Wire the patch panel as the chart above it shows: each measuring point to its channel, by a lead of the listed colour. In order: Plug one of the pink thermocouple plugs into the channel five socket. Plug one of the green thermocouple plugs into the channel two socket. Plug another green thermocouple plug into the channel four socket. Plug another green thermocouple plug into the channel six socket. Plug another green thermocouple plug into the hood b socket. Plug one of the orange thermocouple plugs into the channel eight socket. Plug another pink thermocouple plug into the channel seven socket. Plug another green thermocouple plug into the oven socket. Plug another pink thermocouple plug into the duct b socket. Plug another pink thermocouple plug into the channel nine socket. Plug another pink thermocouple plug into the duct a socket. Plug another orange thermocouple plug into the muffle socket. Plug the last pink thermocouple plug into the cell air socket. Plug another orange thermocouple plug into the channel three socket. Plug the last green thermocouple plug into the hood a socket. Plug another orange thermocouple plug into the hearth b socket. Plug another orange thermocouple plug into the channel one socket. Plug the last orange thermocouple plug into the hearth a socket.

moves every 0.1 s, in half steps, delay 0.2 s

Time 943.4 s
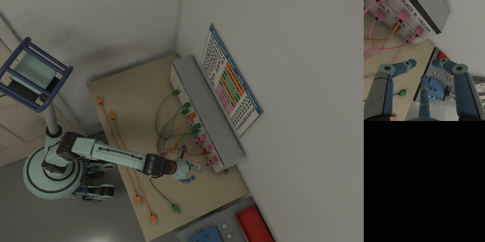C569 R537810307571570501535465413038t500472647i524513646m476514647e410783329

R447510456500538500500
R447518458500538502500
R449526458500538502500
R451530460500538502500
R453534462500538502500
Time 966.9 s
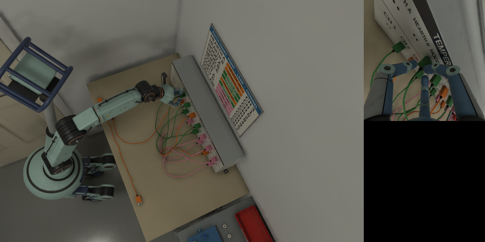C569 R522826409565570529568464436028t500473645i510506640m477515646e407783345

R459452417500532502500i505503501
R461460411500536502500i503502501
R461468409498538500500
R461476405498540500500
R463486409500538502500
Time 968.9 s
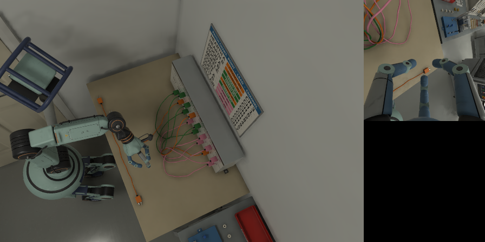C569 R483824319546571447456466417039t500472646i524514647m476514646e371774328

R474576427500536500500
R478578435500532500500
R482576447500520502500
R485572456500512502500
R489556472
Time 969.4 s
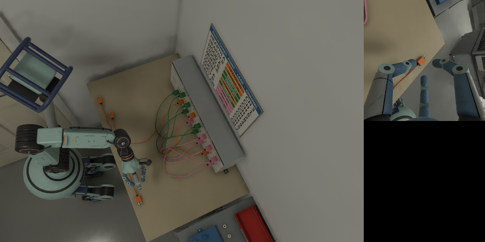C569 R475843298526571435432466435039t500472646i524514647m476514646e375774333

R493538484
R496520494
R500508500
R500502500
hold
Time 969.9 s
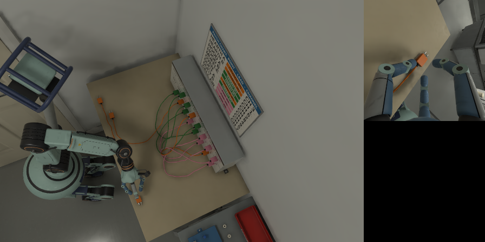C569 R472856291522571433429465439039t500472646i524514647m476514646e379774334

R500500498
R508504488
R513512476
R513520474
R509524480
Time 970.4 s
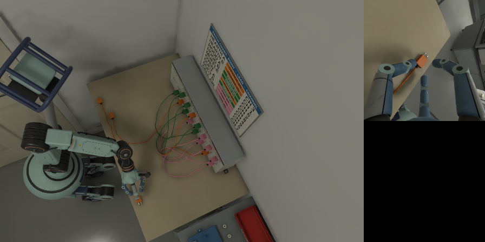C569 R473857290522571434429465439039t500472646i524514647m476514646e380775335

R506524488
R504522496
R500516498
R500512498
hold
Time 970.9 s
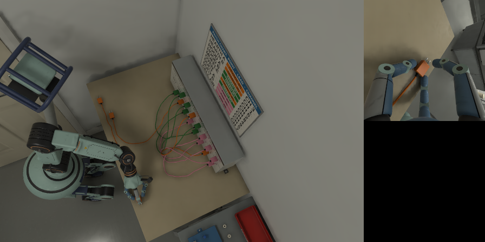C569 R475863286522571433429465439038t500473646i524514647m476514646e385775335

Rt500509501i490494500m509494500
hold
R500504498t500509501i489494500m509493500
R500496500t500499500i498499498m502495498
R498488498t500505496i493496494m510490493
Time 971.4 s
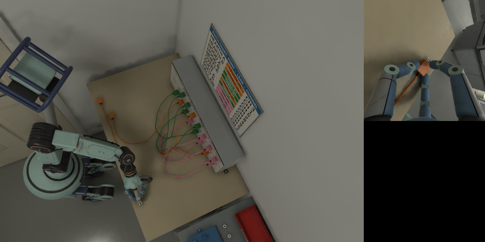C569 R475863286523571434429466439024t500481646i516509647m482513647e386775335

R500480500t500510493i489494491m515488489
R500474502t500508496i496498497m507493495
R498470504t500505498i502501502m502494498
R498470504t500505498m500492499
R498474504
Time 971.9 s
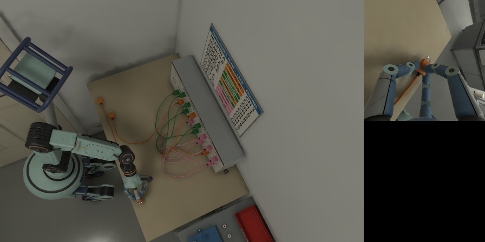C569 R474859286522571434429465439016t500480646i507504640m486513645e384775335

R500484502i501501500
Rm505493497
R500498500
hold
hold
R502472512
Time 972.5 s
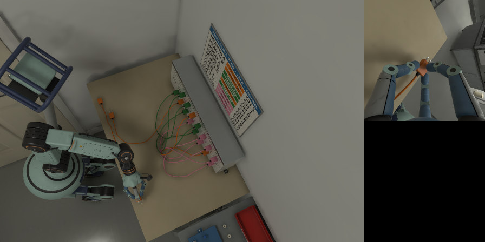C569 R474854287522571434429465439020t500480646i511507643m482512646e381775335

R505444528498498500500
R510428548500488500500
R512424562502480500500i499499500m506492497
R514422572500474500500t500507497i498498499m508491496
R517430577500470500500t500509496i496497497m509490494
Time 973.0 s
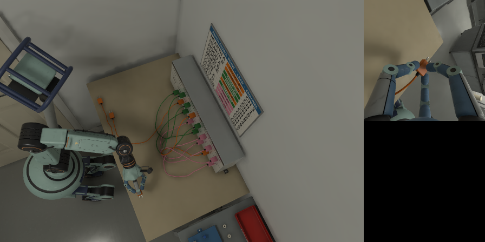C569 R476842294526571435432465435020t500480646i511507643m482512646e377774334

R519436585502466500500t500510495i495497497m511489493
R519440587502464500500t500512494i494497496m513488492
R519446591502464500500t500513494i494497497m513486492
R519454593502464500500i496498498
R521458595502462500500
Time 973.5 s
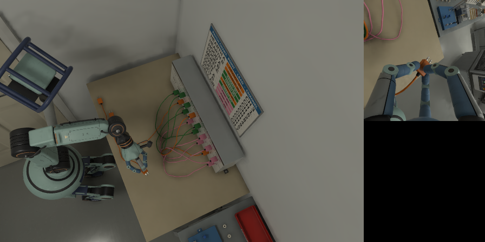C569 R481824317544571446455466418014t500481645i505503639m484513645e370774329

R523462597502460500500m512484491
R523470595502460500500
R523474599502460500500
R523480599502460500500
R525484603502460500500m511483491
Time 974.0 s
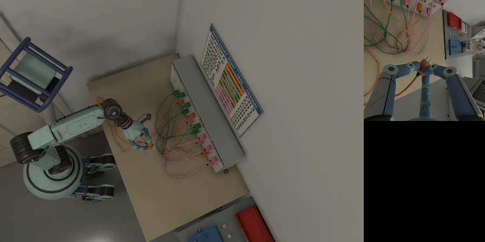C569 R487813343560572465486466407012t500481645i502502638m485513645e373774324

R525490603502460500500
R525496605502460500500
R527502605502460500500
R527506605502460500500
R527514605502460500500
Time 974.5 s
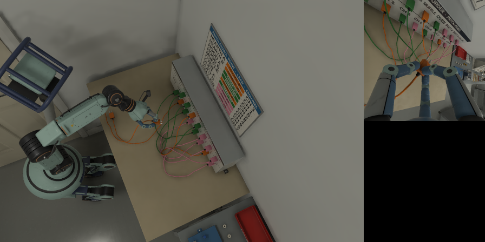C569 R494810371568573489520467408012t500481645i502501638m484512645e381775326

R529520605502462500500m510483491
R531528603502466502500
R531536601502466502500
R533542597502468500500
R535546591502472500500
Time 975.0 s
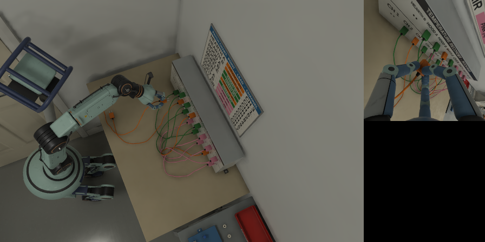C569 R502815400567574512550468419012t500481645i502501638m484512645e393777335

R535548579502482500500
R534546565
R531532545
R527518527t501513494i501500500m510482492
R514508512t501509496i506503503m504486496
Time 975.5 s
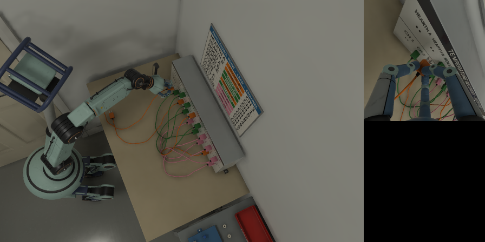C569 R511826421563574523562469428012t500481645i502501638m484512645e405782348

Rt501504498i510505505m501491498
R500500500t501505498
Ri505503503m505493497
Rt501505498m507494497
R500500500498498498500
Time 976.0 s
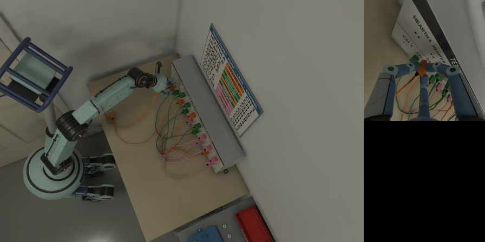C569 R514828424564573524562469428020t500480645i510506642m479510646e409784351

R504500502490490494500
R506500504482486491500
R506500504486490492500
R508500504
R510500504
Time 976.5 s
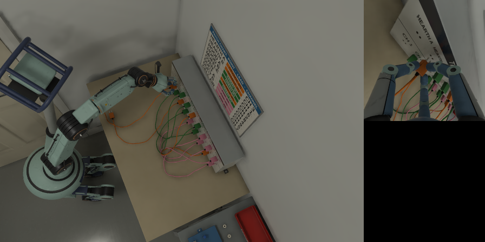C569 R515828424565572522566460436021t500480645i511506643m480511646e409785352

R510500504
R510500504m507494497
R510500504
hold
hold
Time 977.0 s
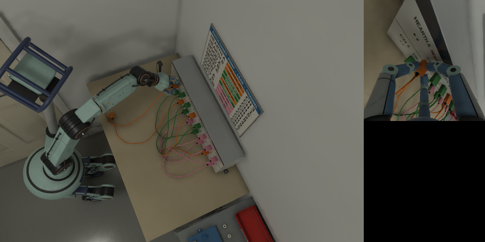C569 R517828425566572522566460437021t500480645i511506643m480511646e411786353

Rt500506498i498499499m510493495
Rt500508497i496498498m512492494
Rt500511495i492495495m516490491
R506502502504498500500t500519491i484491489m525484484
R510502504510496500500t500525485i479488483m532479475
R514504508510494500500i485491487
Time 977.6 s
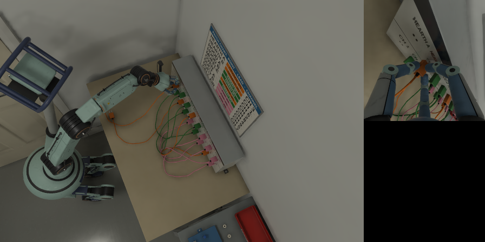C569 R517828425566572522566460436017t500481645i508504641m482512646e411786354

R518504509508496500500t500525485i490494493m532476474
R520504511i494497498
R520506511502498500500i495498499
R516506509i493497496m533479475
hold
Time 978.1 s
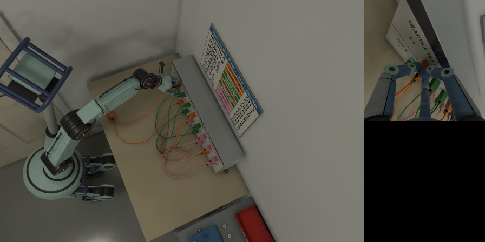C569 R520828426564571528568464436013t500483644i495497632m483512645e412787354

hold
hold
R508504504t500519490i496498498m526483483
R502502500t500507497i499499499m510493496
R500500498t500499500i501500500m499500500
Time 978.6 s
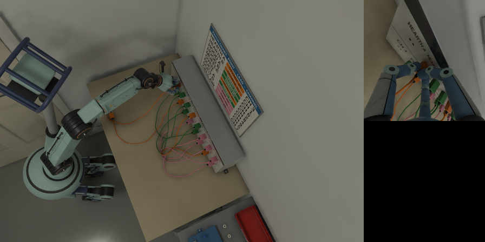C569 R520828427564571529568465436014t500483644i494496631m483513645e413787354

R496500496t500497500i502502500m497501500
R486498494t500496500i504503501m496502500
R476496489t500493500i517510509m493502500
R457482485500496500500t500492501i521512512m494501501
R439468482500492500500t500496501i520512511m497499501
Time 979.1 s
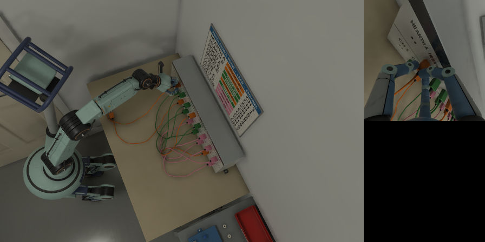C569 R518828426564571529568464436017t500478645i498498632m480515646e411786352

R421462479500480500500t500499501i514508507
R413466479500468502500i509505504
R411474481500462502500i505503502
R411482483500460502500i503502501
R415490485500458502500
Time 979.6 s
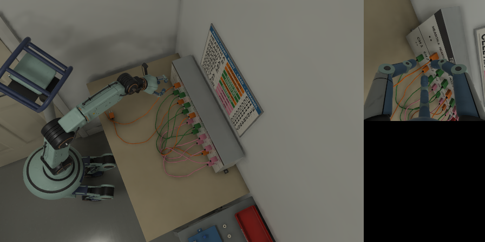C569 R499820421559570540578464449037t500473646i522512646m476514647e398779340

R418498487500458502500
R422504487500460502500
R424508489500460502500
R428512488500460502500
R428516488500460502500
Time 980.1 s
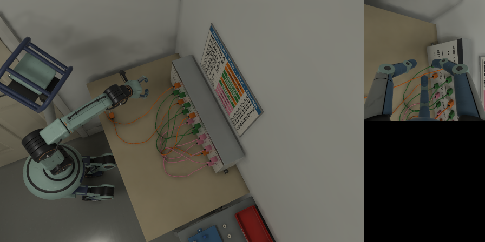C569 R476819418540570559591464481039t500473646i523514646m476514647e384775327

R428520488498458502500
R430524490498458502500
R432528490500460502500
R432530488500460500500
R432536490500460500500
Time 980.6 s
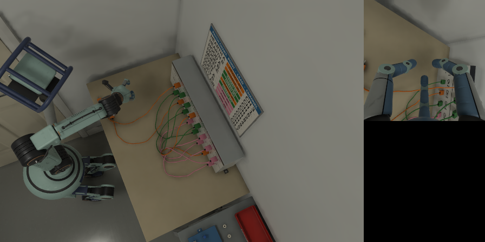C569 R455824415516571569592465515039t500473646i523514646m476514647e375775322

R434540490500460502500
R434546490498460502500
R432550490498460502500
R432558490500460502500
R434566490500462502500
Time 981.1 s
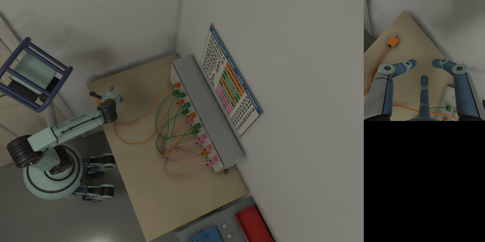C569 R436835412491571570581465547039t500473646i523514646m476514647e371775321

R442570490500470500500
R450570492500478500500
R466558495498488500500
R484542499
R494520498
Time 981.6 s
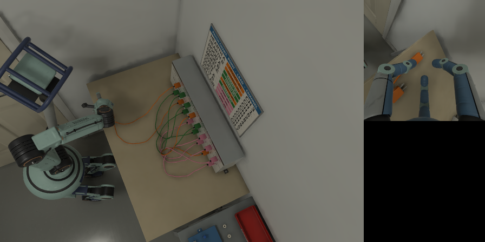C569 R420852410472571565565465567039t500473646i523514646m476514647e372775321

R498508498
hold
hold
R496504514
R491510526
R489520528
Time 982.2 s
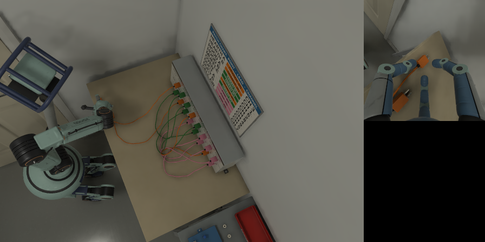C569 R418857410471571564565465568039t500473646i523514646m476514647e374775322

R491524522
R494524512
R498522506
R500516502
R500512500
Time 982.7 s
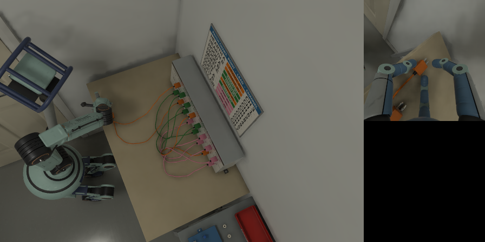C569 R416862415471571564565465568039t500473646i523514646m476514647e378775323

Rt500498501
R500508502500500500500t500509501i490494500m509493500
hold
R500504502t500509501i490494500m509493500
R500496502t500499499i498499498m503495497
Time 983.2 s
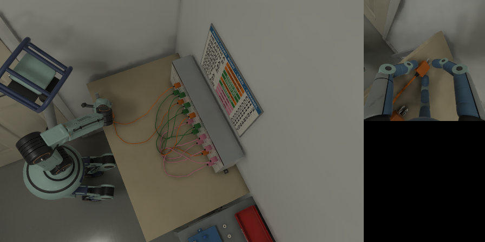C569 R416863415471571564565465568032t500478645i522513647m479514646e379775324

R500486502t500504497i494496495m510489493
R500478500t500510493i489494492m515487489
R502474496t500508496i496498497m507492495
R502472496t500506497i502501501m502493498
R502472498m500491499
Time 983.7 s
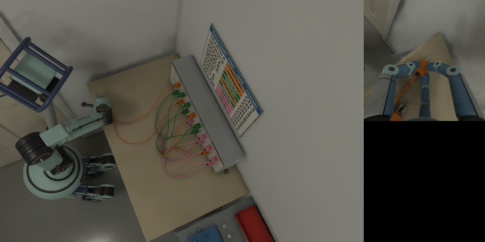C569 R416861416471571564565465568017t500480646i509505642m485513646e378775323

R502474498m501491498
R502482496t500505498m504492497
R500492498
hold
hold
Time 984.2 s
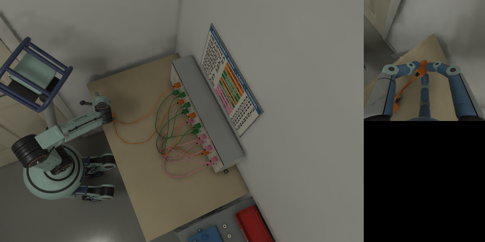C569 R416854415471571564565465568020t500480645i511506643m482512646e375775321

hold
R508474502500502500500
R520444505500506500500
R532428507500516500500
R544422511500528500500
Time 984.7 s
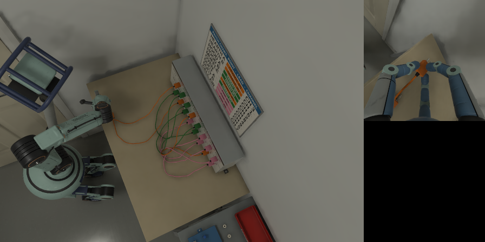C569 R418850415472571564566465567020t500480646i511506643m482512646e375775320

R552428512500536500500
R559436516500538500500
R561446516502536500500t500506497i499500499m506492496
R561454516502536500500t500505498i500501500m505492497
R563464516500538500500t500507497i498499499m507491496
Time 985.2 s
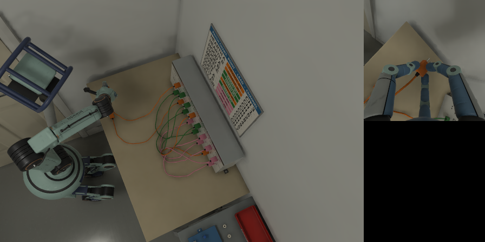C569 R432832418491571569582466546020t500480646i511506643m482512646e373775318

R565470518500538498500t500508497i497498499m509490495
R569476520500538498500t500510496i495497498m511489494
R567484518500538500500t500511495i494497497m513488493
R567494518500538500500t500513494i494497496m514487491
R567498518500538498500i495497497m514485491
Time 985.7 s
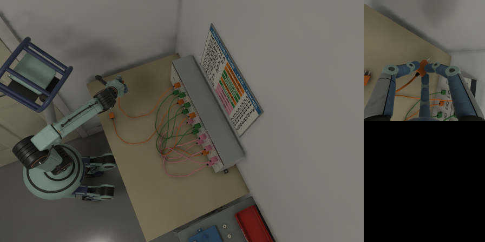C569 R450823423515572568593466516016t500481645i507504641m483512646e377775320

R567504518500538498500i498498498m512485491
R569510518500538498500m511484491
R569518520500538498500
R569524520500538498500
R567530518500536498500i500500501m511483492
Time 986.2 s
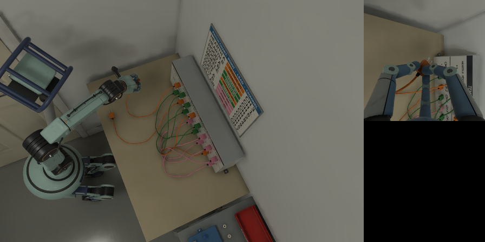C569 R469823427538572559592465483012t500481645i503501638m485513645e385775327

R565536518500536498500
R565542520500538500500
R567550520500538500500
R569558520500538498500i499500499m510482491
R569564520500536498500
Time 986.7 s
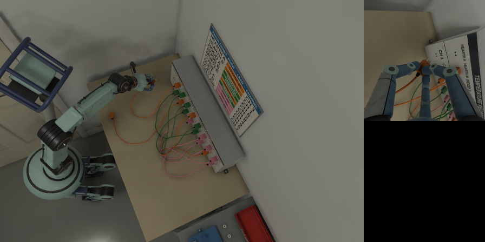C569 R488833432555572543581466453012t500481645i503501639m485513646e395778339

R563560520498526498500
R555552518498516498500
R542536513
R530520511
R514508506t501511495i503501502m507484494
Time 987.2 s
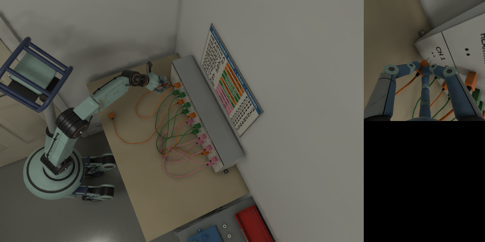C569 R505847437564572528568465435011t500481645i502501638m484512646e408785354

Rt501507497i508504505m502488497
Rt501505498i509505505m501490498
Rt501505498m503491497
Rm506493496
R502500500m507493496
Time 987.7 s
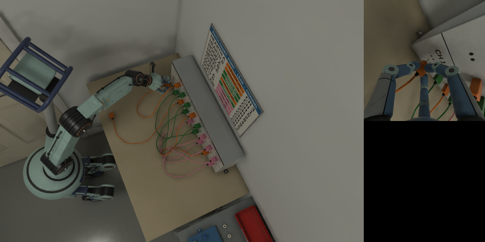C569 R507849438564571528568465435019t500481646i509505642m480511647e411787357

R506500502498500500500
R510500504496498502500
R512500506
R510500506
R510500504m508494496
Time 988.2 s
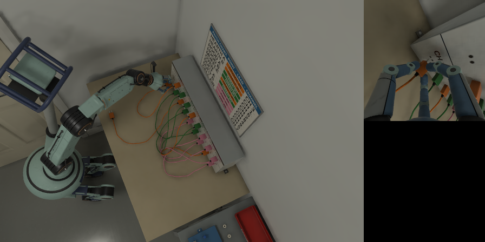C569 R509849439563572527568464436020t500480646i511506643m480511647e411788358

R508500504
R506500502
hold
Rm506493497
Rt500507497i498499499m508492496
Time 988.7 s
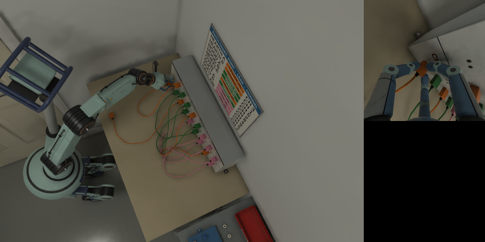C569 R511849439563572527569464437020t500480646i511506643m481512646e413789359

Rt500510496i494497497m512489494
R504502502502500498500t500517491i486492490m521485487
R510504506t500524486i480488484m529480479
R516504507502500498500t500526484i482490485m531478476
R518504509504500498500i490494493m530475475
R520504509i496498499
R520506511i498499502
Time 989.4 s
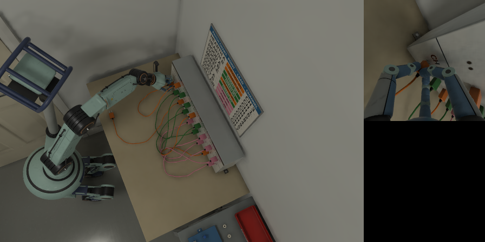C569 R512850440564572528568464436012t500483644i497498632m484513646e414790360

R516506509500500498500t500524486i496498498m532479475
hold
hold
R510504504t500518490i497499499m525483483
R504502500t500506497i499499500m509493496
